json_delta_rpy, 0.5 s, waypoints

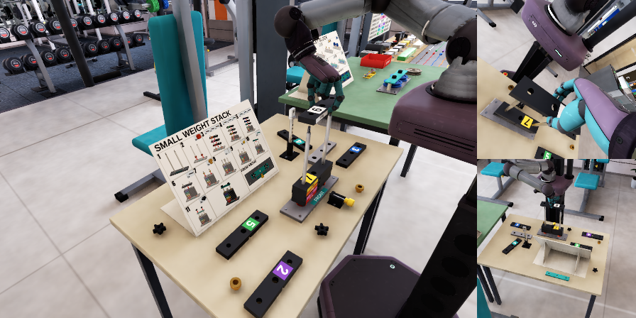R 318 177 331, -5 8 -100, -98 -18 4, 39, tips 14 20 124, 24 74 125, 6 74 126, -10 43 56, -22 42 51. Base. Camera -84 801 640, 65 -51 -56, -64 -76 -5

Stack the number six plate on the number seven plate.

{"arm": {"position": {"x": 0.6, "y": 0.0, "z": -153.5}, "rotation": {"roll": 0.1, "pitch": -0.4, "yaw": -0.9}, "grip": 0.26, "thumb": {"thumb_x": 5.0, "thumb_y": 41.0, "thumb_z": -16.0}, "index": {"index_x": -2.0, "index_y": -21.0, "index_z": -6.0}, "middle": {"middle_x": -0.4, "middle_y": -21.2, "middle_z": -7.6}, "ring": {"ring_x": -0.2, "ring_y": 0.2, "ring_z": -0.1}, "little": {"little_x": 0.4, "little_y": 0.0, "little_z": -0.1}}, "base": {"forward": 0.0, "left": -0.1, "turn_left": 0.0}}
